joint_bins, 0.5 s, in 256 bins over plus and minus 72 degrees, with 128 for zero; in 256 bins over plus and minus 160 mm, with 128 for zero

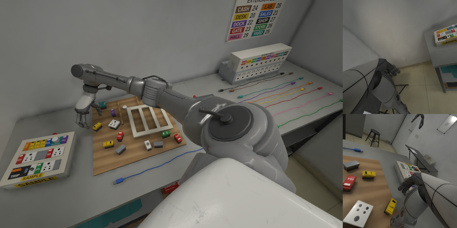R joints 57 35 -36 60 92 -88 -74, 722 -218 82, 0 1 -100, -15 99 1, 74, tips 11 6 134, 25 96 136, 7 97 135, -11 44 71. L joints 36 138 -60 133 103 -19 18, 406 563 309, 0 0 -100, -100 0 0, 104, tips 9 10 133, 25 -112 135, 6 -113 135, -11 -113 131. Torso joints 783. Base. Head -52 46. Camera 104 -62 643, 42 -55 -72, -79 -61 0

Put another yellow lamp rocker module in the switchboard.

126 126 127 124 125 131 125 152 129 133 128 128 122 128 128 121 128 128 128 128 128 128 128 128 128 128 128 255 128 128 128 128 128 128 128 128 128 128 128 128 128 128 128 128 128 128
